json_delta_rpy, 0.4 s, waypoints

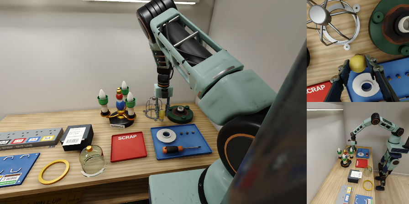R 609 27 81, 0 0 -100, 3 -100 0, 42. Base. Camera -87 187 580, 85 -13 -51, -14 -99 2

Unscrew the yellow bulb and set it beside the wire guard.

{"arm": {"position": {"x": -0.3, "y": 0.3, "z": -20.4}, "rotation": {"roll": 0.3, "pitch": -0.2, "yaw": -0.5}, "grip": 0.28}}
